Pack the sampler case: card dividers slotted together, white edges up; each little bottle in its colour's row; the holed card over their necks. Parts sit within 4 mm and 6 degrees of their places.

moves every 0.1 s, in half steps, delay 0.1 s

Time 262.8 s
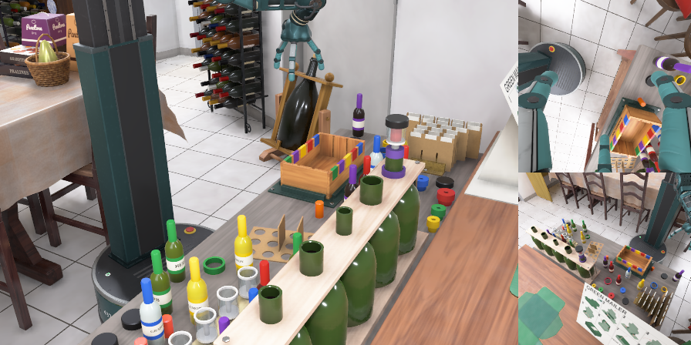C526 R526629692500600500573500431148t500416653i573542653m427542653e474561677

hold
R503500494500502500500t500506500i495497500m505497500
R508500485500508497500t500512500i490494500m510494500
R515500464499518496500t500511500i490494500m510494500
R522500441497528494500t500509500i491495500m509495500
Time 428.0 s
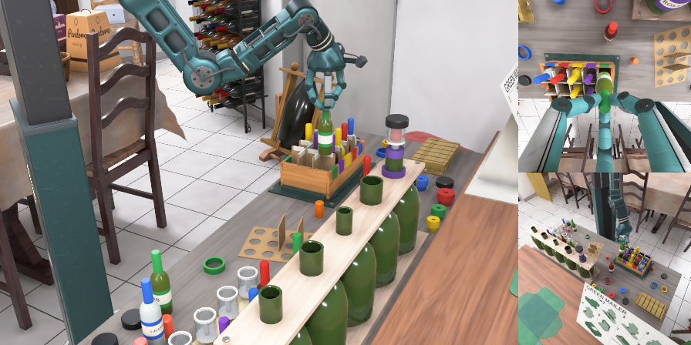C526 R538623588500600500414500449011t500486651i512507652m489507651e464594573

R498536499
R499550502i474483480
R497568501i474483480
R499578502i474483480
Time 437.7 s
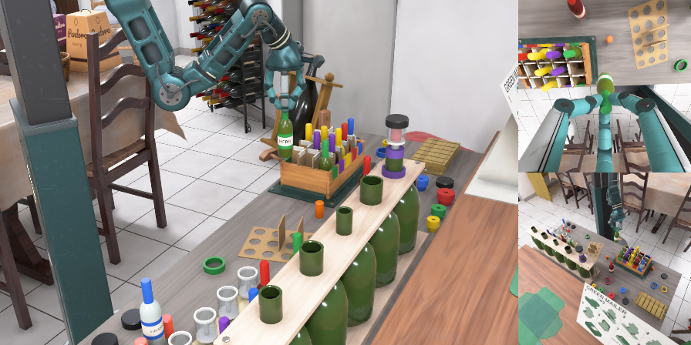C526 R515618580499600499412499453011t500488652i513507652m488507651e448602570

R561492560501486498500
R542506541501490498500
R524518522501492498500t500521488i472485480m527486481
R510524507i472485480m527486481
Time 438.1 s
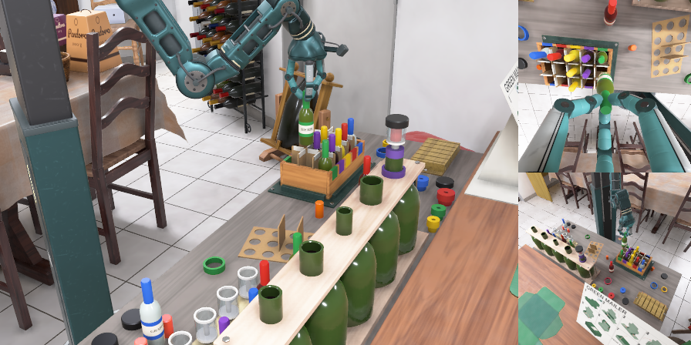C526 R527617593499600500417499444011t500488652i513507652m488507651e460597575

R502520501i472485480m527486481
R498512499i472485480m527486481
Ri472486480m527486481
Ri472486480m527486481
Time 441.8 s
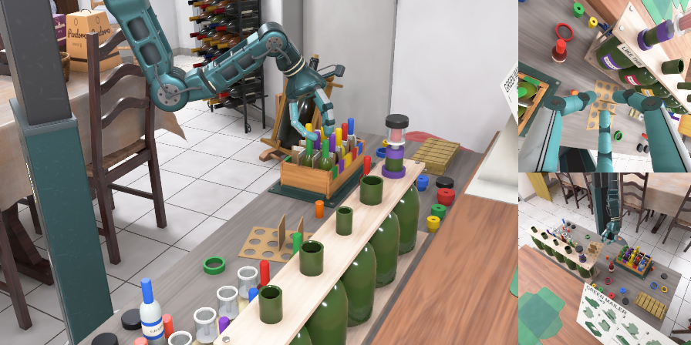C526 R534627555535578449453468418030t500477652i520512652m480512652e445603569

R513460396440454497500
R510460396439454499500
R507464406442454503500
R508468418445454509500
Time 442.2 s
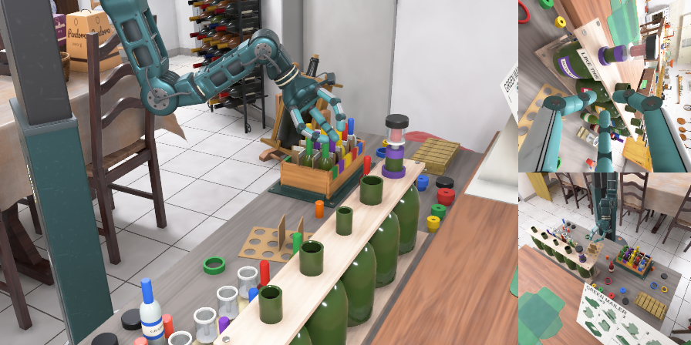C526 R537619533556553436478435427030t500477652i520512652m480512652e441604566

R507472424445452514500
R507474424443452517500
R502478424442452519500
R500482423444452520500
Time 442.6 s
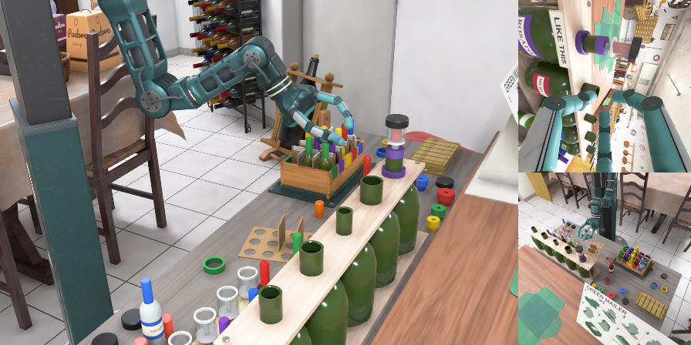C526 R538612516573534441505411455030t500477652i520512652m480512652e440604562

R497488426447450524500
R493494428450450530500
R489504431453450534500
R486510433453452536500
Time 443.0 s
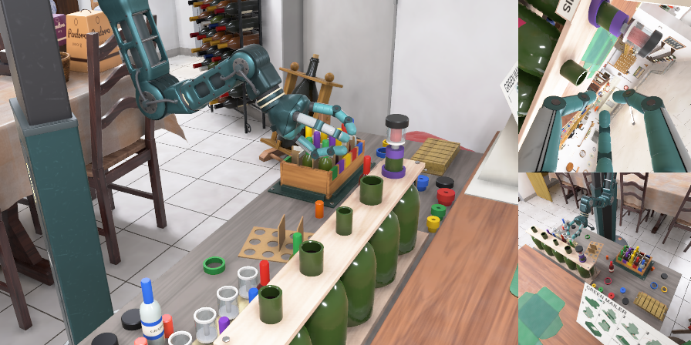C526 R538610501586528458529404496030t500477652i520512652m480512652e441603556

R480516435453452536500
R475518437455452537500
R467524435460452540500
R462526432466454543500
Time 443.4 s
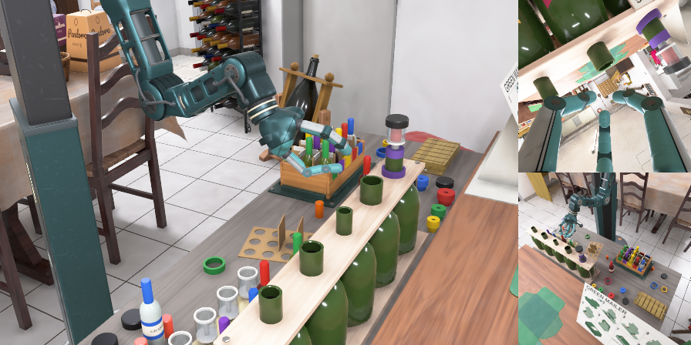C526 R534613488589540478546420538030t500477652i520512652m480512652e445600548

R455530428468454547500
R448532427467454548500
R444530427468452551500
R439526428467452553500
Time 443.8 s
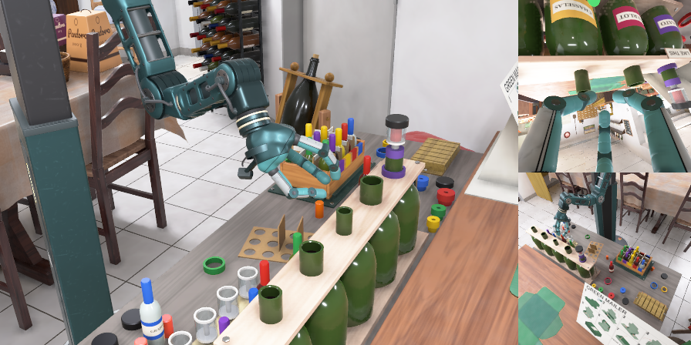C526 R525619474577563494548448570030t500477652i520512652m480512652e448595537

R437522428473452554500
R433520426480452555500
R430516424483454557500
R429514425484454559500
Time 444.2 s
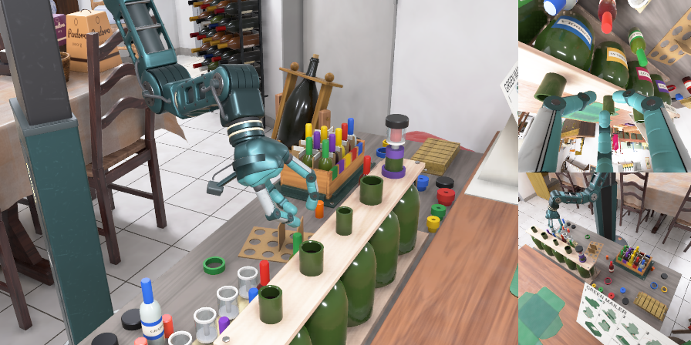C526 R509626457545589503530481593030t500477652i520512652m480512652e452585523

R433512430486456556500
R438510437487460550500
R452508454491472538500
R468504471493482526500
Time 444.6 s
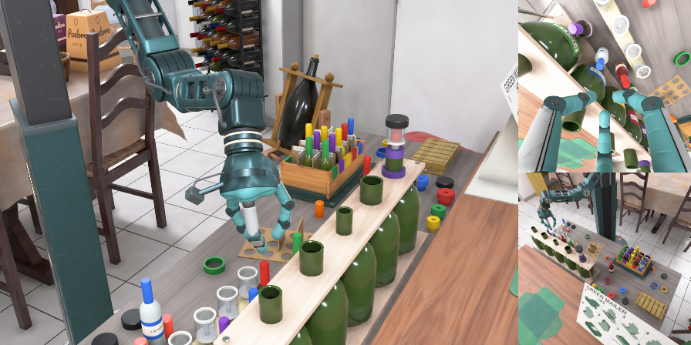C526 R496628444512599503508496600030t500477652i520512652m480512652e455578515

R484502487495490513500
hold
hold
hold
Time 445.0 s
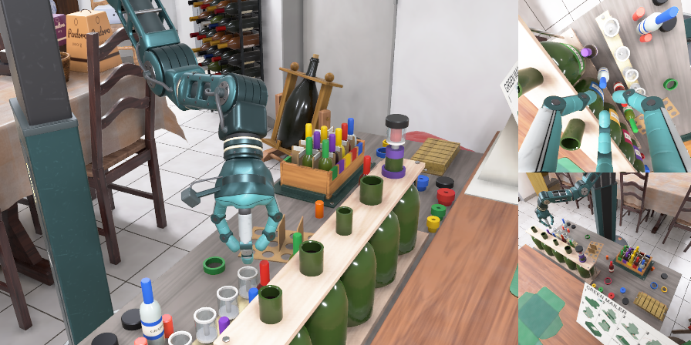C526 R492629440499600500499500600030t500477652i520512652m480512652e456575513

hold
hold
R500510500e500510500
R500526500e500526500
R500542500e500540500
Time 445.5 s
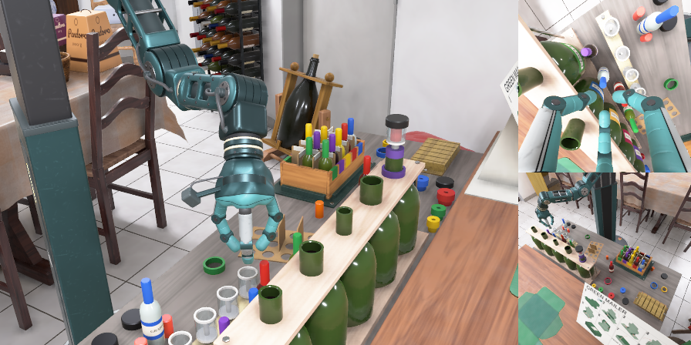C526 R492630440500600500499500600030t500477652i520512652m480512652e456578514

R500550500e500544500
R500550500e500544500
R500546500e500544500
R500534500e500544500
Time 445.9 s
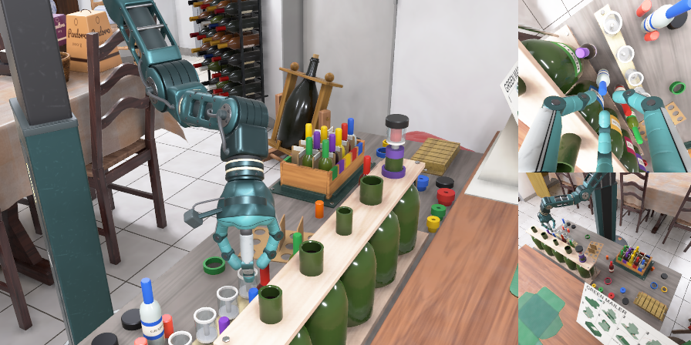C526 R492639440500600500499500600030t500477652i520512652m480512652e456584514

R500518500e500530500
hold
hold
hold
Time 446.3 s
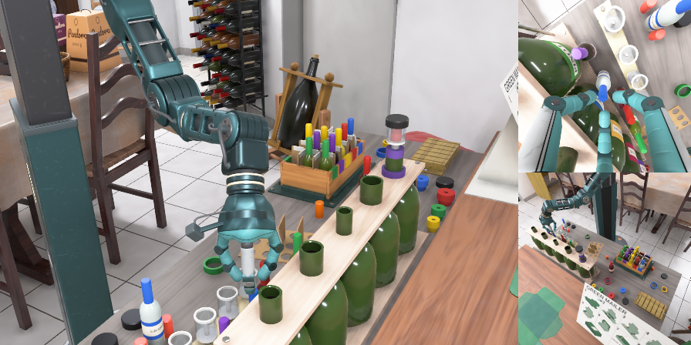C526 R492644440500600500499500600030t500477652i520512652m480512652e456591513

hold
R504512500
R508522502
R507530499
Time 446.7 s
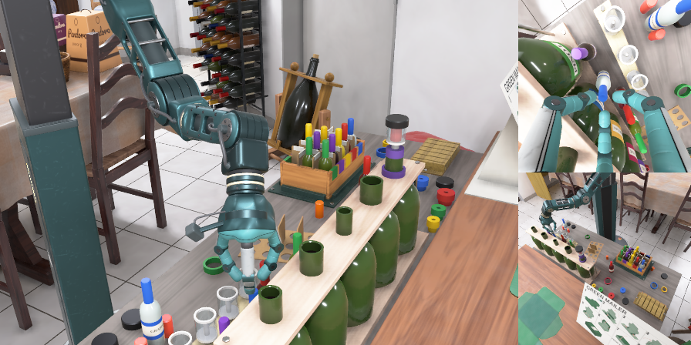C526 R492645440500600500499500600030t500477652i520512652m480512652e456590513

R503530499
R500526500
R500518500t500502500i498499500m501499500
R502512501t500504500i496498500m503498500
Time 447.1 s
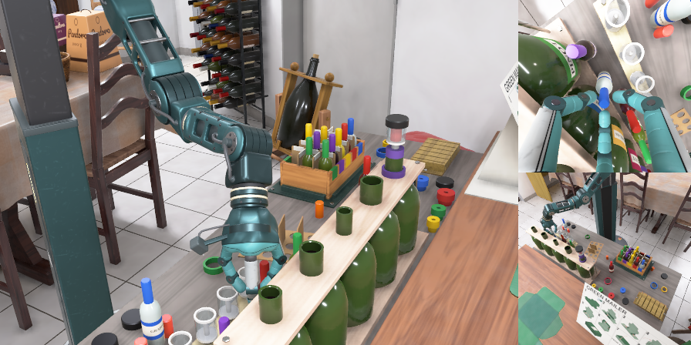C526 R493650440500600500499500600030t500477652i520512652m480512652e457589513

Rt500504500
R500502500t500504500i496498500m503498500
Rt500504500i496498500m503498500
R499502502t500504500i496498500m503498500
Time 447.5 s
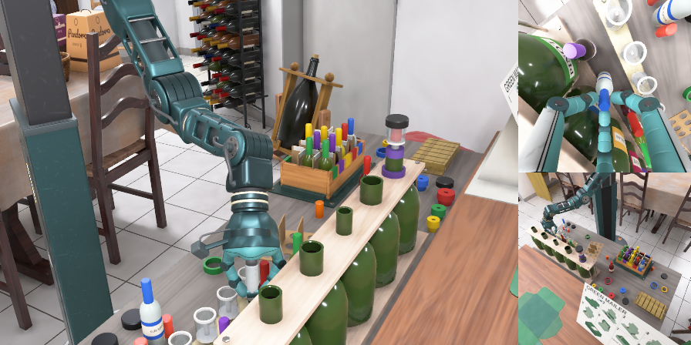C526 R493652440500600500499500600022t500481652i516509652m483510652e457589513

R499504502t500504500i496498500m503498500
Rt500499500i496498500m503498500
Rt500499500i501500500m501499500
Rt500509496i490494494m510494495
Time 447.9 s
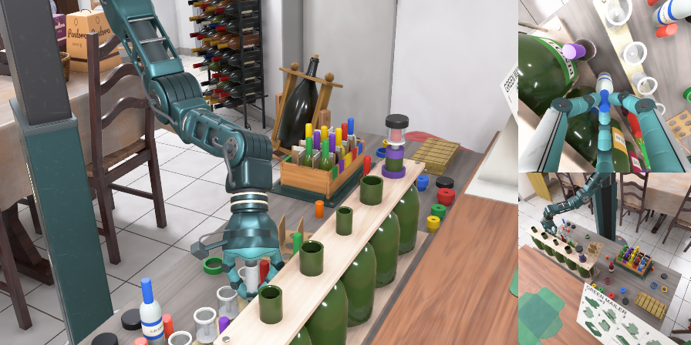C526 R493652440500600500499500600016t500483652i513508653m486508652e457589513

R500502500t500518491i479488486m520489487
Rt500520489i476486483m523487484
Rt500516492i480489487m519489488
R500490500t500515492i481489488
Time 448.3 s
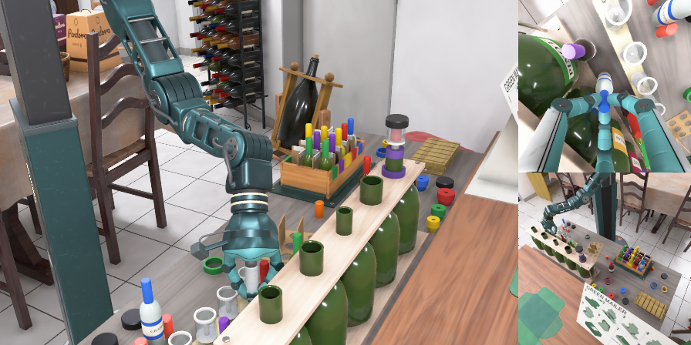C526 R493653440500600500499500600012t500486652i512507651m487507651e457589513

R500474500
R500450500500496500500t500516491i480489486m520489487
R500426500500490500500t500515492i481489488m518490488
R500402500500484500500t500516491i480489486m520489487
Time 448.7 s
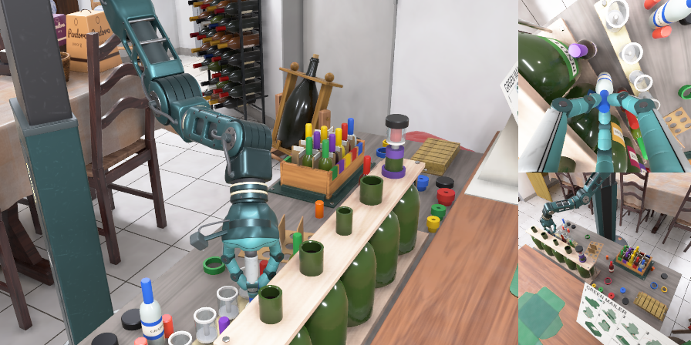C526 R493646440500600500497500600012t500486652i512507651m487507651e457590513

R500386500500480500500t500519490i477487484m522487485
R500380500500480500500t500521488i475486482m525486482
R501386503500480500500t500522487i474485480m526485481
R502402510503482499500i474485481
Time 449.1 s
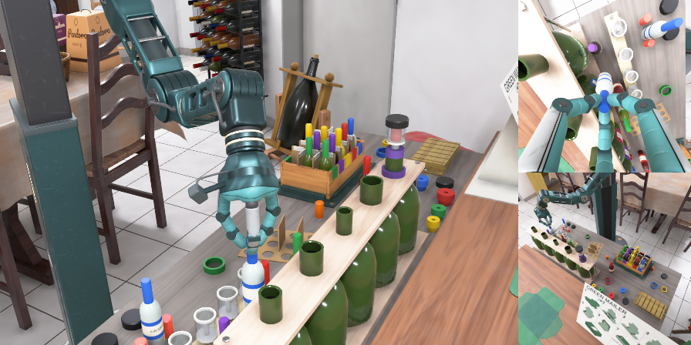C526 R493621440500600499482501598011t500486652i511507651m487507651e457586511

R503428524503486499500
R505452546502488501500
R511474572500486500500
R515488594500482500500
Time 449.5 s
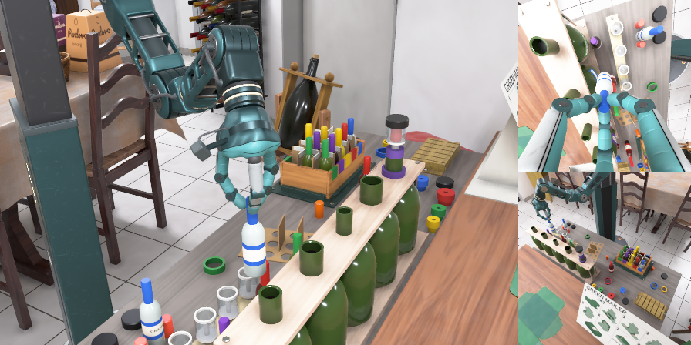C526 R494610447500600500474500596011t500486651i511507651m487507651e458586511

R517494611502480501500
R519494621502480501500
R519496626502480501500
R520496624502480501500
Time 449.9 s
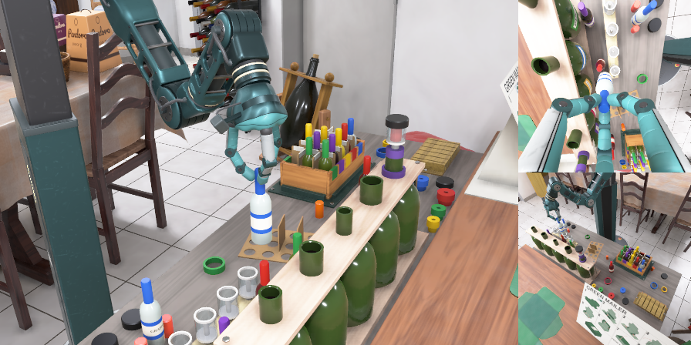C526 R497608470500600499461501592011t500486651i511507651m487507651e459595521

R521496622502480501500
R521496625499478497500
R523498626494478494500
R526496625491478491500
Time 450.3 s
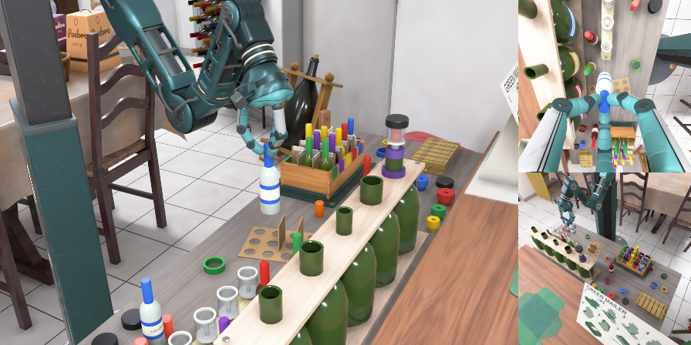C526 R502608498502600497446504584011t500486651i511507651m487507651e461604538

R526496625490476490500
R529496624492476489500i474486481m526486481
R530496623494476490500i474486481m526486481
R533496620496478491500i474486481m526486481
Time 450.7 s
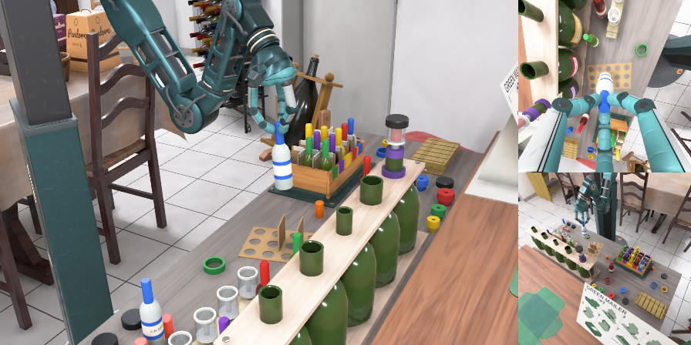C526 R507607520509599492435513575011t500486651i511507651m487507651e461609550

R533496620497478494500i474487481m526486481
R536496619499478497500i474487481m526486481
R538496620501478498500i474487481m526486481
R540496617503478499500i474487481m526486481
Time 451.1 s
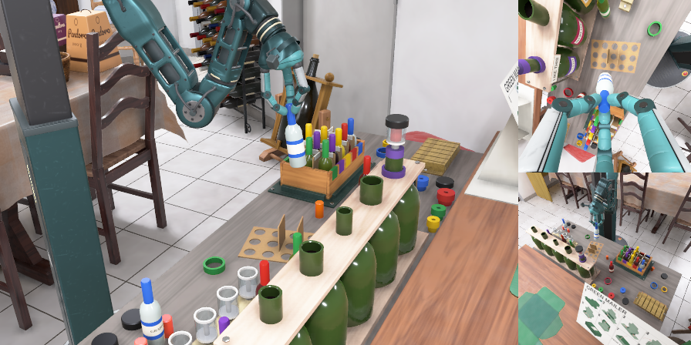C526 R515606544514599491424517563011t500486651i511507651m487507651e461611563

R541496618504478502500i474487481m526486481
R542494616504478505500i474487481m526486481
R545494615505478507500i474487481m526486481
R548494614506480510500i474487481m526486481
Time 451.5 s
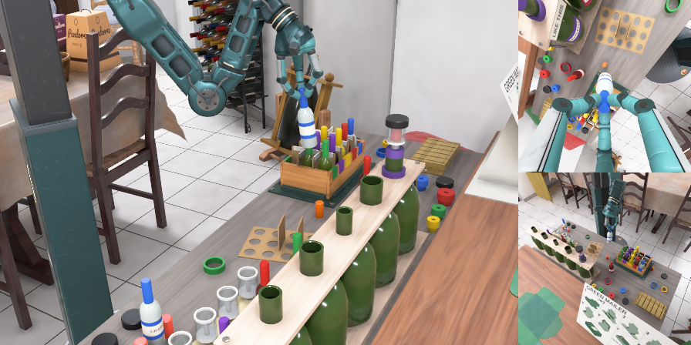C526 R523606569513599495415514551011t500486651i511507651m487507651e466608574

R550494615506482514500i474487481m526486481
R550494613505482516500i474487482m526486481
R551494612504482514500i474487482m526486481
R553496612503482511500i474487482m526486481
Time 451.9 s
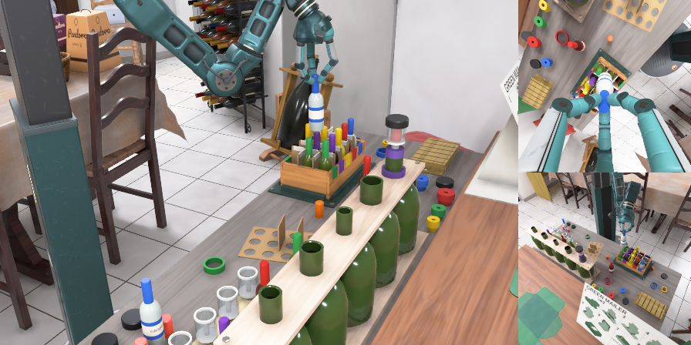C526 R533605592503600499408503539011t500486651i511507651m487507651e474600586

R553494612502480505500i474487482m526486481
R553494612502480501500i474487482m526486481
R552494607502480496500i474487482m526486481
R546498595502482496500i474487482m526486481
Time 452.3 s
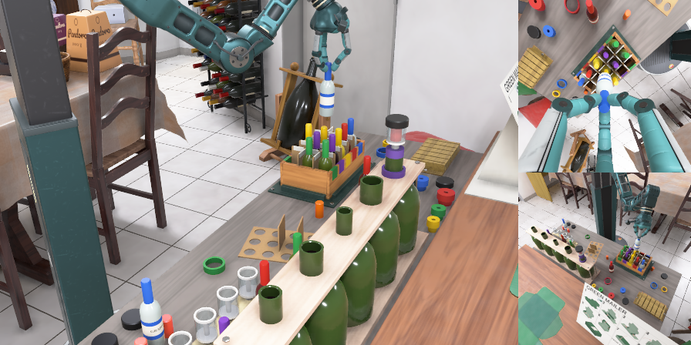C526 R544604615499600499404499526011t500486651i511507651m487507651e481590597

R540502578501484498500i474487482m526486481
R529516556501486498500i473487482m526486481
R517538532501488498500i473488482m526486481
R509556514503488499500i473488482m526486481
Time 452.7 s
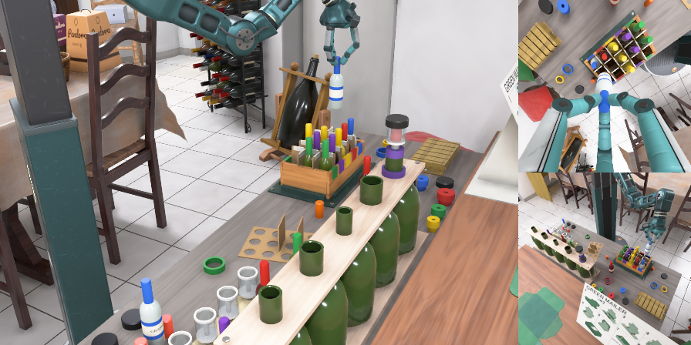C526 R551606630499600499401499516011t500486651i511507651m487507651e484581605

R503564504503488499500i473488481m526486481
R501556498501492498500i473488482m526486481
R499544497501496498500i473488482m526486481
R501524498501498498500i473488482m526486481
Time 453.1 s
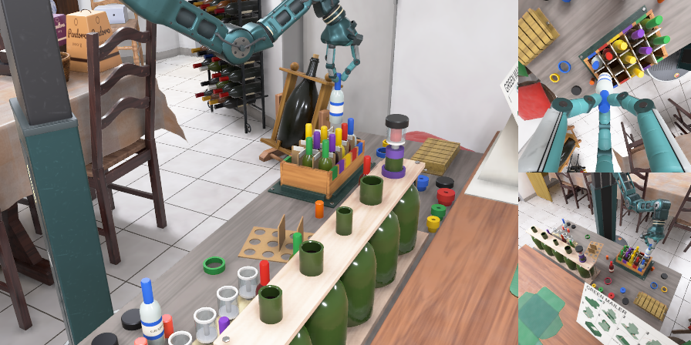C526 R551619631500600500400500509011t500486651i511507651m487507651e481587603

Ri473488482m526486481
Ri473488482m526486482
Ri473488482m526486482
Ri473488482m527486481
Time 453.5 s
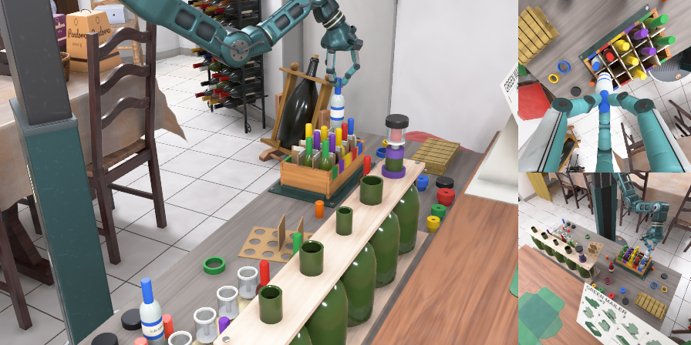C526 R552621631500600500400500508011t500486651i511507651m487507651e480587603

R500504500i473488482m527486481
R500512500i473488482m527486481
R500518500i473488482m526487482
R500522500i473488482m526487482
R500530500i473488482m527487482
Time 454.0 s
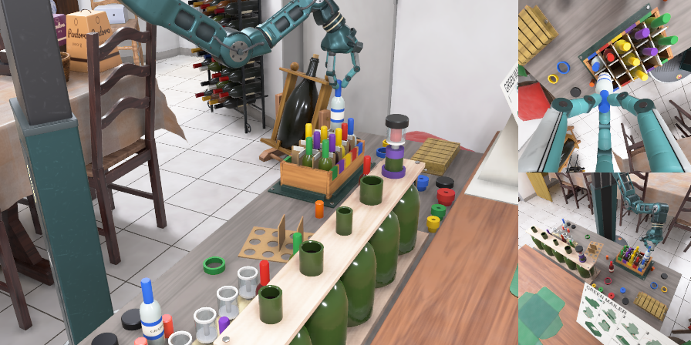C526 R552623631500600500400500508011t500486651i511507651m487507651e480588602

R500544500i473488482m527487481
R498560499i473488482m527487481
R498576499i473488482m527487482
R498578499i473489482m527487482
